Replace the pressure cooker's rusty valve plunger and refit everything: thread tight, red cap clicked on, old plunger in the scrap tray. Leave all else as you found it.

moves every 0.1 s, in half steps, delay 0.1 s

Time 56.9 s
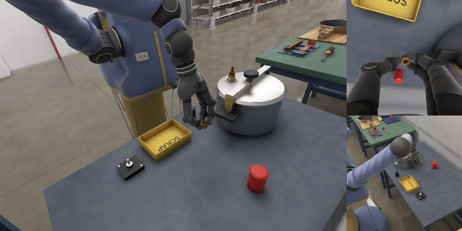C537 R513607375519598488568496573010t500483676i515514677m485518678e395478381

R491600482517508527500e585550466
R494596490513508520500e573556467
R495578496507506512500e543562464
R498556501e513568459
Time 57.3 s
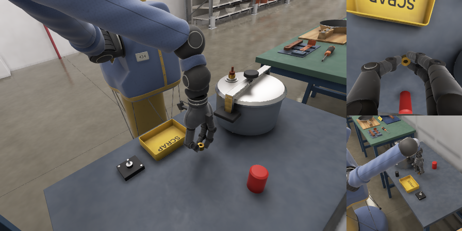C537 R511627371502600499572499569010t500483676i515514677m485518678e412488374

R499534503t500517493i500489496m500483493e498558466
R499520503t500513495i500493497m500486495e495542477
Re500524488
Rt500514494i500492497
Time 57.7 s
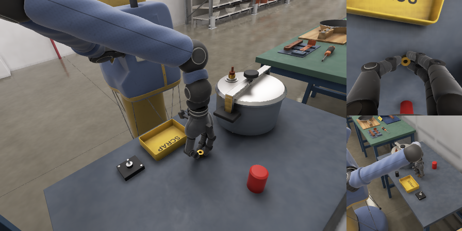C537 R510636371500600500573500568011t500483676i515514677m485518678e413499367

R502500503t500517493i500490496m500484494
Rt500515494i500492497m500486495
Rt500512496i500493498m500489496
Rt500504499i500498500m500496499
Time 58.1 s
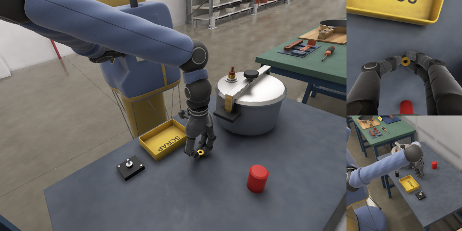C537 R510636371500600500573500568011t500483676i515514677m485518678e413500367

Rt500499500i500501500m500501500
Rt500498500i500502500m500502500
Rt500497500i500504500m500503500
Rt500496500i500505500m500504500
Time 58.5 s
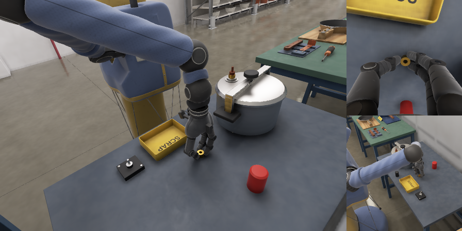C537 R510636371500600500573500568015t500480676i515516678m485520678e413500367

Rt500492500i500510500m500507500
Rt500491500m500508500
Rt500492500i500505500m500507500
Rt500495500m500505500
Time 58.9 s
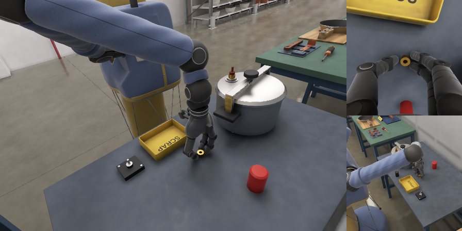C537 R510636371500600500573500568030t500473676i515525678m485526678e413500367

Ri500501500
R501496502t500507498i500495499m500495499
Rt500516495i500490497m500488497
R499494503t500522492i500485495m500482495
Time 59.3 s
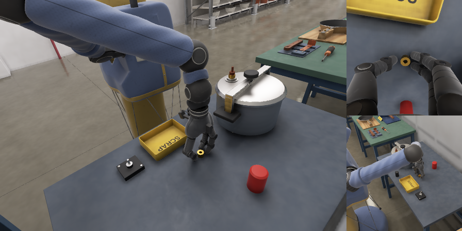C537 R510636371500600500573500568029t500473675i515524677m485526677e413500367

R499492503t500516494i500488496
R501484502t500489505i500509503m500506503
R501470502t500486506i500512504m500508503
R502446503497498499500t500485505i500513504m500508503
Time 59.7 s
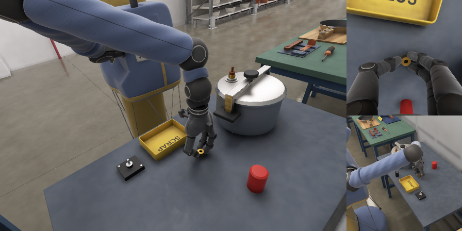C537 R510634371500600500573500568019t500479675i515520676m485521677e412499367

R501422506495498496500t500495501i500505501m500503501e472460520
R504404514490496487500t500501500i500499500e449454524
R509396523484492477500t500504499m500499499e429454525
R515396533479490470500e421458525
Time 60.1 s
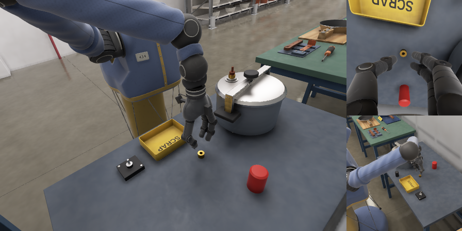C537 R511617372507600495571499570033t500471677i515527679m485527679e406491371

R521396541478490469500e424462526
R527404551478488471500e444466527
R533410557481488477500e464466529
R539416563486488485500e492460533
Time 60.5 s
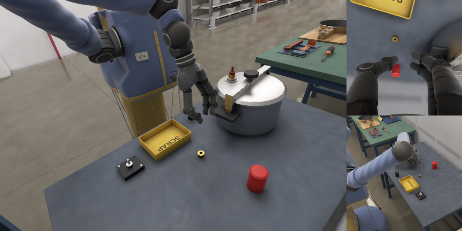C537 R516596381529594480565496576030t500473677i515526679m485526678e392481378

R542420568491488494500e516456534
R546428575494488501500e536454536
R549436580496488505500e547454539
R554448584501488509500e563456541
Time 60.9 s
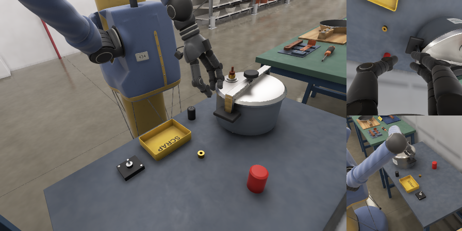C537 R525580396534591477558499582030t500473677i515526679m485526678e395471386

R556456588505488516500e579460541
R560468590512488523500e599468542
R562480589516488530500e613476543
R563492591521488534500e628488543
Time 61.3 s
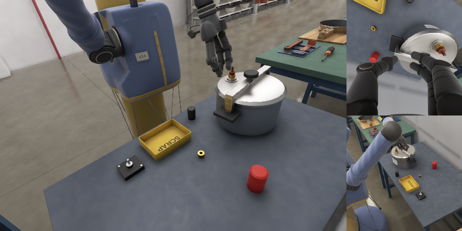C537 R537572414523596484550502586030t500473677i515526679m485526678e412461396

R563504591520490532500e630500540
R556514583516492526500e615510535
R546520570510494517500e590514524
R529518550508496509500e558514514
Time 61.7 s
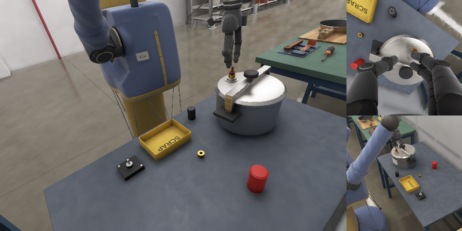C537 R549575432502600497544501590030t500473677i515526679m485526678e438460406

R517512532e533510503
R507506515e515508498
Re506506494
hold
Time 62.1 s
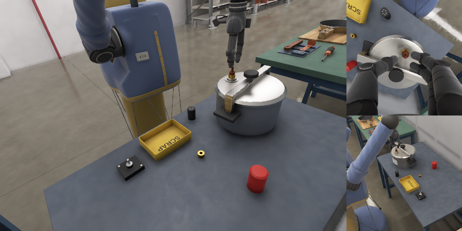C537 R552577438500600500543500590030t500473677i515526679m485526678e447461409

hold
R502508503
R502518503
R501530502
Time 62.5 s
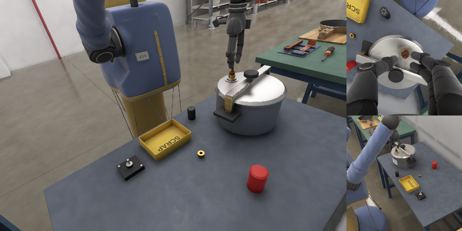C537 R552578438500600500543500590030t500473677i515526679m485526678e447462408

R499536503
R499536503
R499532503
R499522503
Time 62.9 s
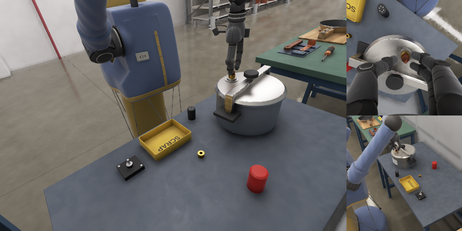C537 R552586438500600500543500590030t500473677i515526679m485526678e450466405

R499516503
Re504502502
hold
hold
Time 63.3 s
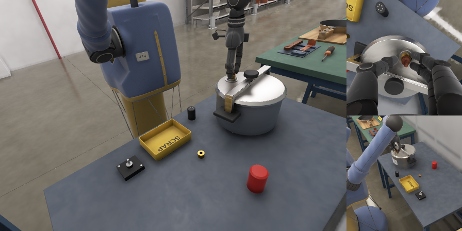C537 R552589438500600500543500590030t500473677i515526679m485526678e451467404

hold
Rt500505500i500495500m500496500
Ri500494500
Rt500505500i500494500m500495500
Rt500505500i500494499m500495500
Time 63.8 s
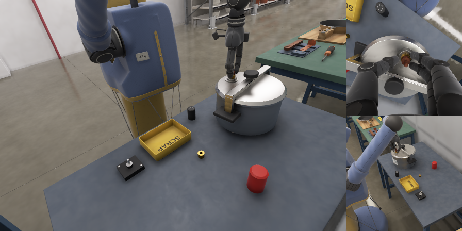C537 R552589438500600500543500590024t500476677i515522679m485523678e451467404

Rt500505500i500494499m500495500
Rt500505500i500494500m500495500
Rt500505500i500495500m500501500
Rt500504498i500498499m500497499
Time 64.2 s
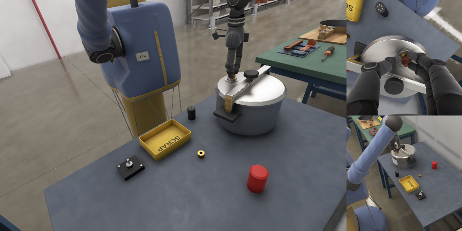C537 R552589438500600500543500590014t500482677i515516678m485520678e451467404

R501500502t500511495i500493497m500490497
Rt500515493i500490495m500486495
R502496503t500514494
R501488502i500489495
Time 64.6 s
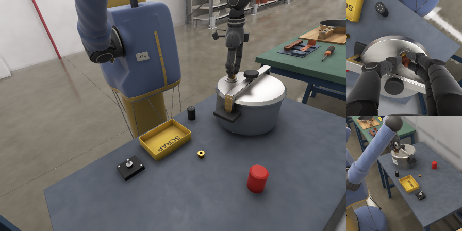C537 R552589438500600500543500590010t500484676i515515678m485519678e451467404

R501480502t500515494m500486495
R501472502t500516493i500487495m500485494
R499468503t500518492i500487495m500483494
R493470497t500517492i500488495m500484494
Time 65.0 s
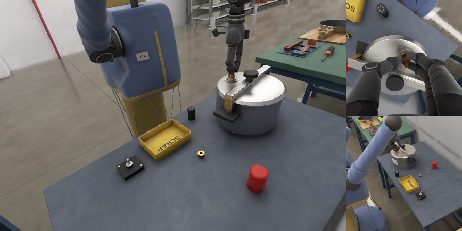C537 R552585438500600500543500590009t500484676i515514677m485519678e450466405

R482476490496502498500t500513495i500491497m500487496
R458488477493504493500t500515493i500490496m500485494
R433500464488508484500t500517492i500488495m500484493e410494464
R414512452483512473500t500519491i500486494m500482493e379498452
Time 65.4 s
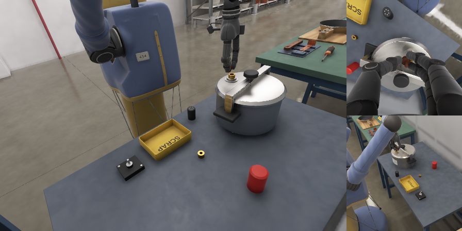C537 R546582434504600497545501589009t500484676i515514677m485519678e443464404

R403522449479514466500e365506449
R402530448482514467500e366518446
R405536448487516471500e375530450
R409538448496518482500e389538453
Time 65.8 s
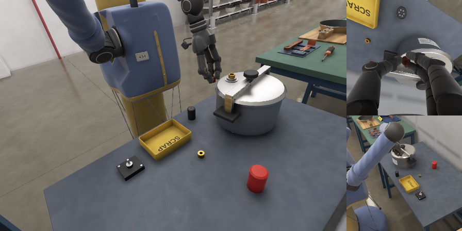C537 R526587422526595482554501584009t500485676i515513677m485518678e416465394

R411540447501518490500e397544455
R413542446505518497500t500517493i500488496m500484494e404548458
R412546448506518501500t500519492i500487495m500482493e408552461
R414548447507518507500e418548466
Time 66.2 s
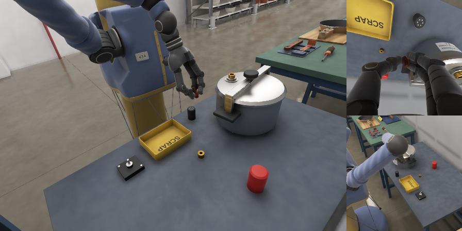C537 R507596409531593480564495576009t500484676i515513677m485518678e393473384

R418550447507518512500t500517492i500488495m500484494e437544473
R420554450508516516500t500519491i500487494m500482493e450542477
R422558454509516518500e460540477
R432556458505514516500e470538478
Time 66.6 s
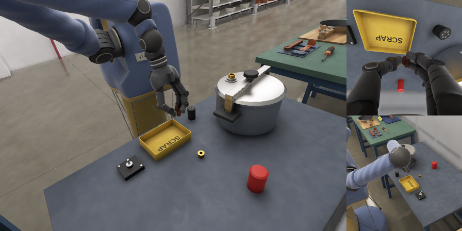C537 R489608398521596482574496568008t500485676i515513677m485518678e379483379

R443552465503510512500e476536480
R460542477500506507500
R479526489499504503500
R493510497
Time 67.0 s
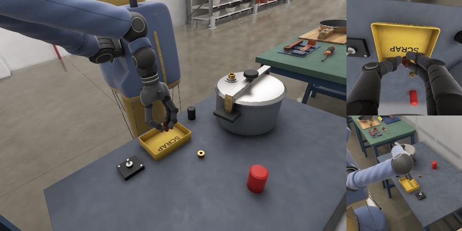C537 R478619391514598484578500562008t500485676i515513677m485518678e373490375

R499502503t500514494i500491497m500486495
Rt500513495i500492497m500487495
hold
R501498502
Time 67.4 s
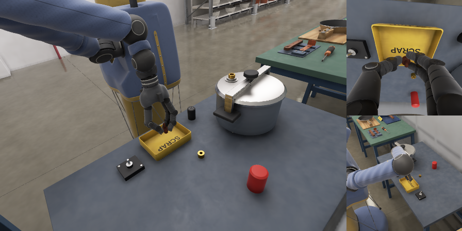C537 R477620391513598484578500562009t500484676i515513677m485519678e373491374

R501506502
R502518503
R502532503497500499500
R504542502496498498500e515526482
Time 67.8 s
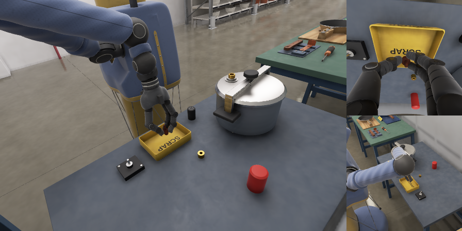C537 R478623391513598484578500562009t500484676i515513677m485518678e374493373

R502544503e513526483
R499536503t500514494i500491496m500486495e507526484
R499524503t500516493i500489496m500484494e501532483
R499514503t500513495i500492497m500486495e494536483
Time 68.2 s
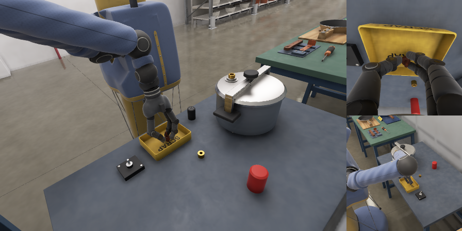C537 R478632391514597482578500563009t500484676i515513677m485518678e378497369

R501506502e495528489
hold
Rt500514494i500491497
Rt500513494i500492497
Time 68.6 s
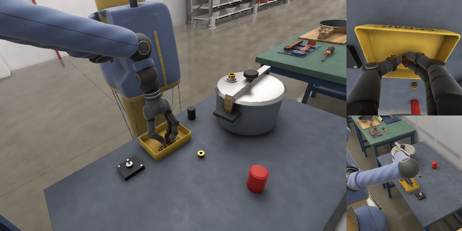C537 R478634391514597482578500563009t500484676i515513677m485518678e378501367

Rt500510496i500494498m500490497
Rt500503499i500498499m500496499
Rt500499500i500501500m500501500
Rt500498500i500502500m500502500
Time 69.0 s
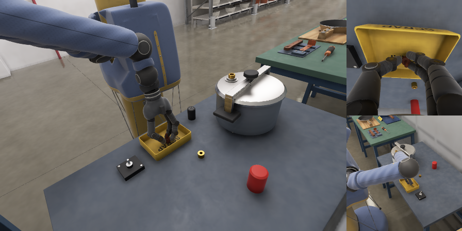C537 R478634391514597482578500563010t500484676i515514678m485519678e378501367

Rt500497500i500503500m500503500
Rt500496500i500505500m500504500
Rt500491500i500511500m500508499
Rt500493500i500509500m500505499
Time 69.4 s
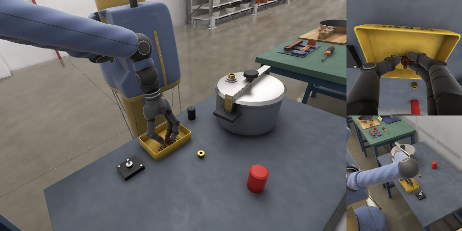C537 R478634391514597482578500563018t500479677i515518678m485523679e378501367

Rm500502500
Rm500499500
hold
hold
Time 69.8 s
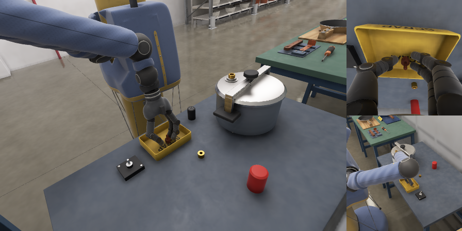C537 R478634391514597482578500563030t500473677i515526678m485526678e378501367

hold
R501496502
R501492502
R501482502
R499472503
R497460499500502500500
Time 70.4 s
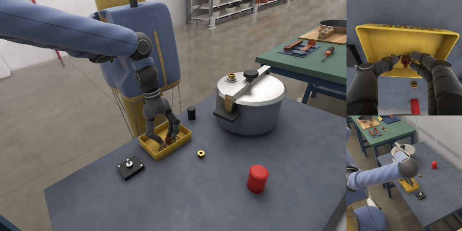C537 R478632390514597482578500563030t500473677i515526678m485526678e377500368

R491452494501504502500
R471448476503508501500e439488523
R450450458504514502500e410496525
R431458441508520505500e399512522
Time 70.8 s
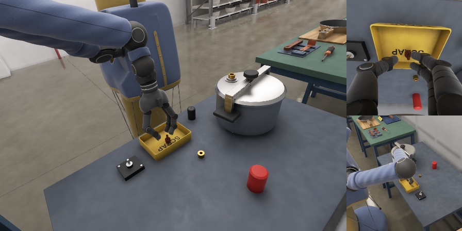C537 R475623388513598483580500560030t500473677i515526678m485526678e370497371

R423468432511526507500e401524519
R418482428514528508500e412532517
R420492427516526511500e427532512
R425502431517522513500e450530507
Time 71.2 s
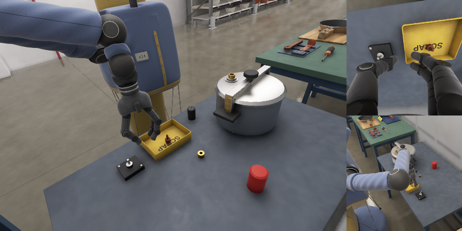C537 R459617374508599489589498546030t500473677i515526678m485526678e349501376

R436508441515518512500e466526502
R454510460509512506500e475522501
R472508477503506505500
R488502491
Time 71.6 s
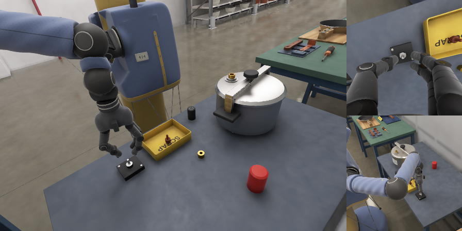C537 R445618362501600500594499534030t500473677i515526678m485526678e340506378

hold
hold
hold
R501506502
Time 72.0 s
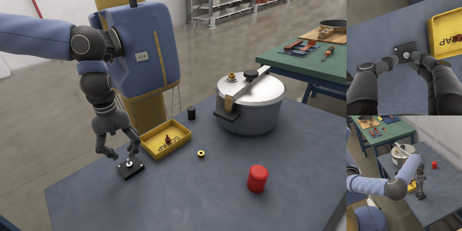C537 R443619360500600500594500533030t500473677i515526678m485526678e340506378

R503516501
R507528500
R509536499
R507538500
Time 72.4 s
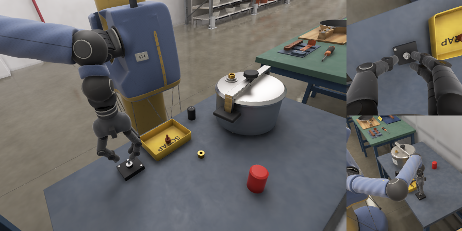C537 R444622360500600500594500533030t500473677i515526678m485526678e341508376

R502534503e501518490
R499524503e499512494
R499514503
R502508503
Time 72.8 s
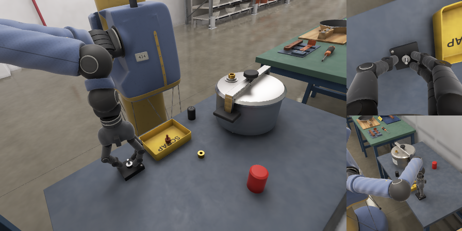C537 R444630360499600500594500533030t500473677i515526678m485526678e343511374

R502506503
R501502502
hold
hold
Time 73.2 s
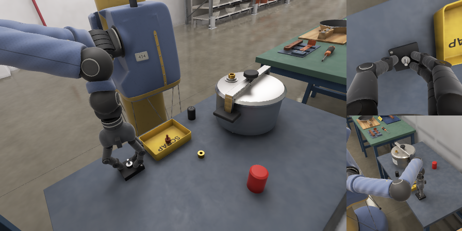C537 R445632360500600500594500533030t500473676i515526678m485526678e343511373

Rt500505500i500496500m500496500
hold
hold
Rt500505500i500496500m500496500
Rt500505500i500496500m500501500
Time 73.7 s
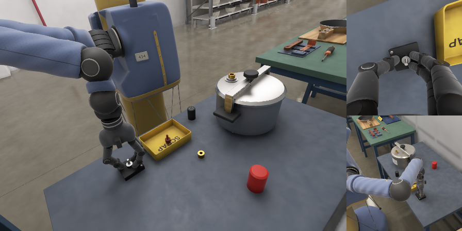C537 R445632360500600500594501533023t500477677i515522678m485523678e343511373

Rt500505500
Rt500505500i500496500
Rt500505500i500496500
Rt500505500i500501500
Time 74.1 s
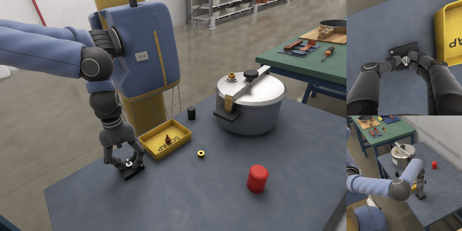C537 R445632359499600500594501533017t500482677i515518678m485524678e343511373

Rt500503499i500498500m500498500
Rt500511495i500491497m500491498
Rt500518491i500483494m500485495
R499496503t500520490i500482493m500485495
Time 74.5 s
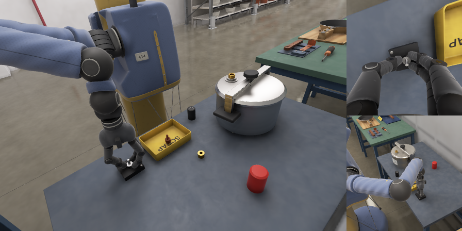C537 R445632360499600500594501533011t500485676i515517678m485520677e343511373

R499488503t500520491i500482493m500486495
R501478502t500520491i500483493m500486495
R502470503
R502468503
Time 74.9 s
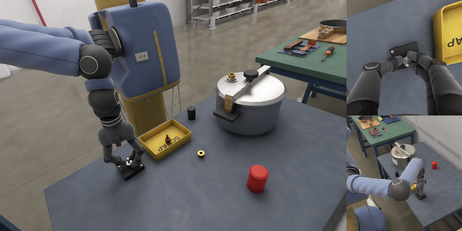C537 R445629359500600500594500533009t500486675i515516677m485520677e343511374

R501472502
R501480502
hold
hold
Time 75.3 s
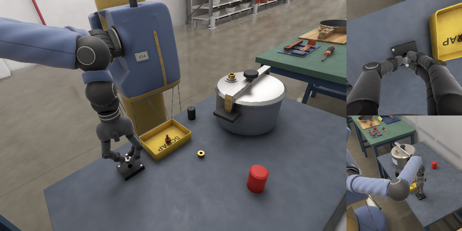C537 R445625360500600500594500533009t500486675i515516677m485520677e342509375

hold
R508492509e503496501
R520486518499498498500e510488501
R540476531495494496500e519484500
R555468544493492493500e522480501
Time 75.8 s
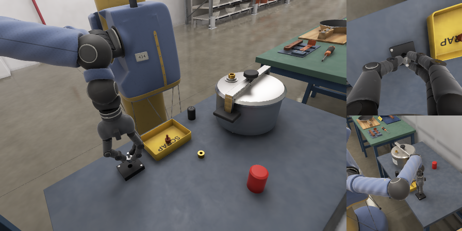C537 R447624361500600500594500533009t500486675i515516677m485520677e343507375

R570460556488490488500e522478501
R575454562482486483500e517476504
R580454566480484479500e518476506
R580454566480482479500e525472506
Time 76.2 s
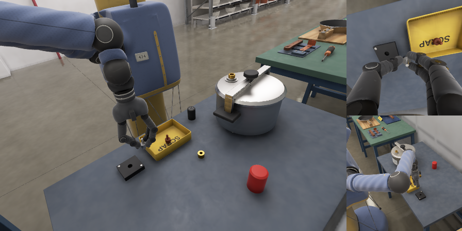C537 R460616371508599491591496541009t500486675i515516677m485520677e349501376

R582454565480482482500e538468505
R583454566479480485500e550460505
R582454565484480489500e566454509
R582454565487480494500e577448511
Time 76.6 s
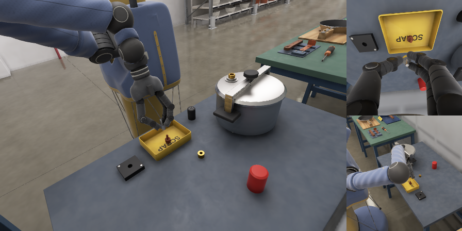C537 R476608383521596479585493552009t500486675i515516677m485520677e360492377

R584454564491478501500e587448515
R583454562493478504500e589450518
R583454562495480503500e586452522
R581454563496480505500e584454526
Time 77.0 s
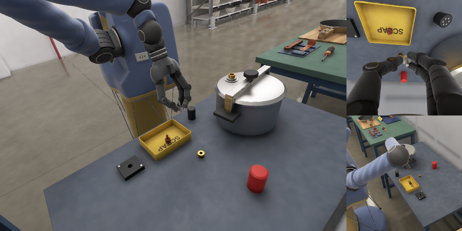C537 R496598398526593474575497566009t500486675i515516677m485520677e380479381

R583454562497478507500e583460529
R583454562500478507500e580464531
R584454561502480508500e576470528
R584454561505480509500e573476528
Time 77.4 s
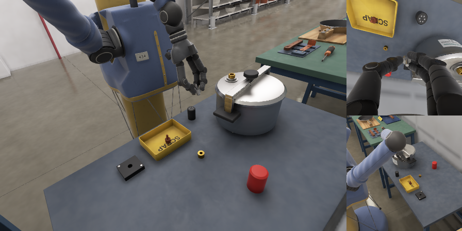C537 R513589411525594476564502577009t500486675i515516677m485520677e400468389

R584454561508480509500e571482527
R582454560509482506500e567484525
R582454560508484505500e567486525
R582454560507484503500e566488527
